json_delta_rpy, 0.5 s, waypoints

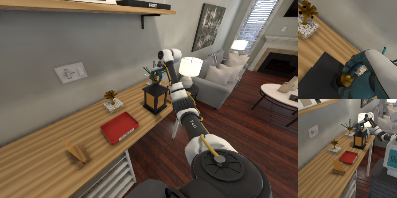R 563 -509 263, 0 0 -100, 99 15 0, 30, tips 14 24 124, 24 69 125, 6 69 125, -10 43 56, -22 42 51. Base. Head -37 38. Camera 64 -59 625, 62 -47 -62, -61 -80 0

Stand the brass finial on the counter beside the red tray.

{"arm": {"position": {"x": 0.7, "y": 1.1, "z": -0.8}, "rotation": {"roll": 0.1, "pitch": -0.1, "yaw": -62.5}, "grip": 0.34, "thumb": {"thumb_x": 1.0, "thumb_y": -1.0, "thumb_z": 0.0}, "index": {"index_x": 0.0, "index_y": 1.4, "index_z": 0.0}, "middle": {"middle_x": 0.0, "middle_y": 0.8, "middle_z": 0.0}, "ring": {"ring_x": 0.1, "ring_y": -2.5, "ring_z": 6.6}, "little": {"little_x": 1.0, "little_y": -2.3, "little_z": 6.5}}, "base": {"forward": -0.1, "left": -0.2, "turn_left": 0.0}}
